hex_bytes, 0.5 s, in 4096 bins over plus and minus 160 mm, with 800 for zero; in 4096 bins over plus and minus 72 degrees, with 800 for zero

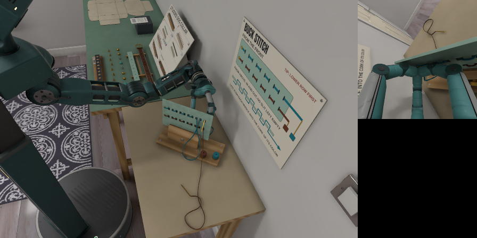R 141 700 644, 16 53 -84, -25 84 48, 0, tips 0 -7 137, 7 4 137, -6 4 137. Base. Camera 889, 3 74 67, 100 -4 0

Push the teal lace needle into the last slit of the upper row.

81180680B80182A7FEFFF80081F7E87D97E67DA81A7F37EA800800800
